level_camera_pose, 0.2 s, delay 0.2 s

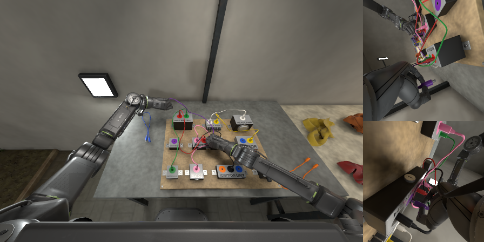R 163 549 352, -6 36 93, -100 1 -7, 1, tips 14 29 90, 15 48 91, 5 38 52, -9 36 47, -18 36 42. L -72 476 527, 44 45 78, -87 1 49, 1, tips 15 -29 90, 16 -48 91, 6 -38 53, -9 -35 47, -18 -35 43. Base. Head 0 50. Camera 622, 0 77 64, 100 0 0
R541637338494536593400501493001t500500500i500500500m500500500r500500500l500500500 L482619382544545578413501549001t500500500i500500500m500500500r500500500l500500500 B500500500 E500500

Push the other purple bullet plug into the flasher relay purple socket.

R538638334477536590403501475000t502509496i502492496 L482619382544545578413501549000t502486492i503514490 E499500
